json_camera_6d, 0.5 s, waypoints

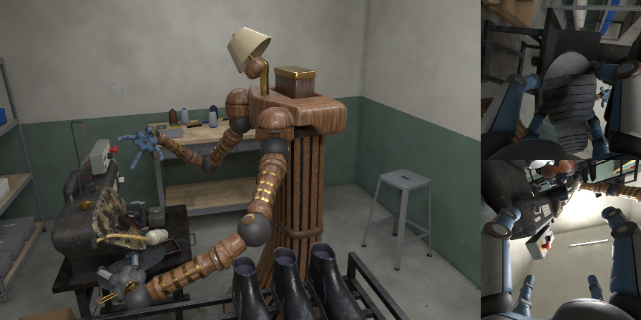R -493 -54 1860, 3 35 -94, 47 -83 -30, 195, tips 0 -110 179, 110 0 179, 0 110 179, -110 0 179. L -447 439 1417, -47 3 88, -79 -45 -41, 96, tips 0 77 178, 39 -8 178, 2 -38 178, -75 12 178. Base. Camera 1823, -4 -93 -36
{"right": {"position": [-0.493, -0.054, 1.860], "rotation": [0.884, 0.425, 0.193, 0.466, -0.834, -0.297], "gripper": 0.195, "thumb": [0.000, -0.110, 0.179], "index": [0.110, 0.000, 0.179], "middle": [0.000, 0.110, 0.179], "ring": [-0.110, 0.000, 0.179]}, "left": {"position": [-0.447, 0.439, 1.417], "rotation": [-0.383, 0.894, -0.232, -0.795, -0.447, -0.410], "gripper": 0.096, "thumb": [0.000, 0.077, 0.178], "index": [0.039, -0.008, 0.178], "middle": [0.002, -0.038, 0.178], "ring": [-0.075, 0.012, 0.178]}, "base": [0.000, 0.000, 0.000]}

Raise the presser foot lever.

{"right": {"position": [-0.410, -0.008, 1.803], "rotation": [0.952, 0.295, 0.086, 0.306, -0.876, -0.373], "gripper": 0.195, "thumb": [0.000, -0.109, 0.179], "index": [0.110, 0.000, 0.179], "middle": [0.000, 0.110, 0.179], "ring": [-0.110, 0.000, 0.179]}, "left": {"position": [-0.447, 0.439, 1.417], "rotation": [-0.385, 0.892, -0.238, -0.797, -0.451, -0.402], "gripper": 0.081, "thumb": [0.002, 0.042, 0.173], "index": [0.000, 0.020, 0.154], "middle": [-0.020, 0.003, 0.152], "ring": [-0.036, -0.024, 0.169]}, "base": [0.000, 0.000, 0.000]}
